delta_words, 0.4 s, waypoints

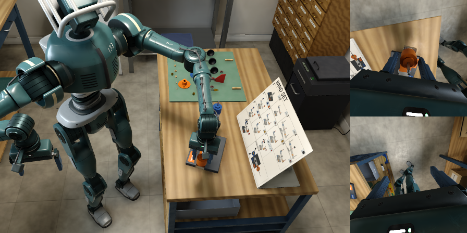R -406 882 560, 0 100 -1, -98 -1 -19, 110. L 147 1025 716, 0 100 -1, -95 0 30, 53. Base. Camera 1182, 3 74 67, 100 -4 0

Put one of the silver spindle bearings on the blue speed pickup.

R right 0 L right 5 up 65 away 25 tipaway 0 B500500500
